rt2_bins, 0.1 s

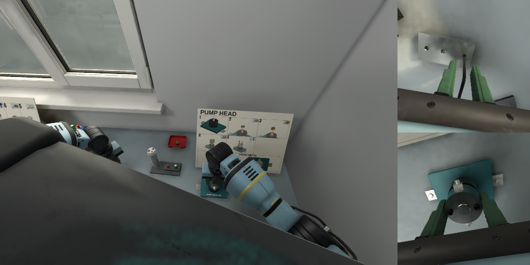R 385 76 68, 1 0 -100, 31 -95 0, 52. L 289 533 69, 2 6 -100, 94 -34 0, 24. Base. Head 22 48. Camera 84 30 721, 62 25 -74, 37 -93 0

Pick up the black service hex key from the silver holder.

0 128 128 128 128 128 128 158 128 128 126 128 128 128 199 128 128 128 128 128
